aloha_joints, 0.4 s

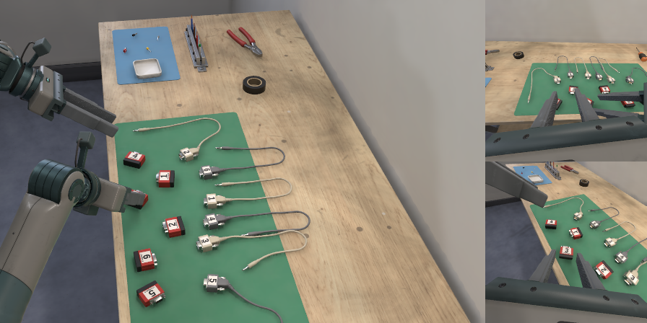R joints 50 21 -44 103 -127 76 1, 694 13 51, 40 58 -71, 82 -57 0, 52. L joints 57 31 -53 127 -156 100 70, 677 133 142, 79 -6 -61, 5 -99 15, 43. Torso joints 666. Camera 712 -878 908, 18 73 -66, 98 -21 4
[0.996, 0.536, -0.925, 2.212, -2.727, 1.746, 1.229, 0.34, 0.868, 0.363, -0.774, 1.791, -2.214, 1.319, 0.017, 0.41, 0.666]

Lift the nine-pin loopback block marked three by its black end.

[0.996, 0.536, -0.925, 2.212, -2.727, 1.746, 1.229, 0.34, 0.835, 0.344, -0.794, 1.736, -2.248, 1.250, -0.022, 0.41, 0.666]
